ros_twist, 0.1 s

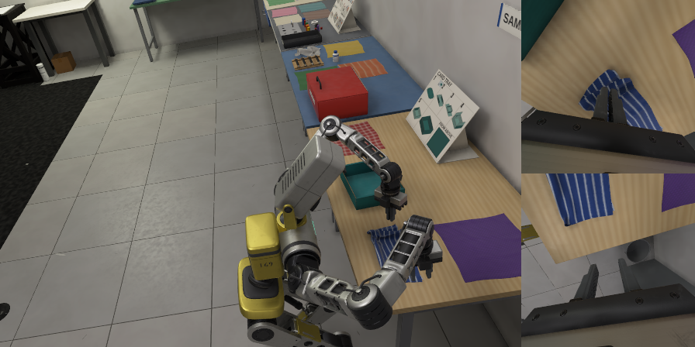R 399 -232 943, 9 0 -100, 100 -3 9, 36. L 419 106 868, 3 -6 -100, 61 -79 6, 4. Base. Camera 12 -1025 2006, -4 80 -59, 99 -7 -15

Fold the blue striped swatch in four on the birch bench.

right_twist: {linear: {x: 0.000, y: 0.000, z: 0.000}, angular: {x: 0.00, y: 0.00, z: 0.00}}
right_gripper: {position: 0.036}
left_twist: {linear: {x: -0.012, y: -0.018, z: -0.047}, angular: {x: 0.06, y: 0.02, z: -0.68}}
left_gripper: {position: 0.000}
cmd_vel: {linear: {x: 0.000, y: 0.000}, angular: {z: 0.00}}
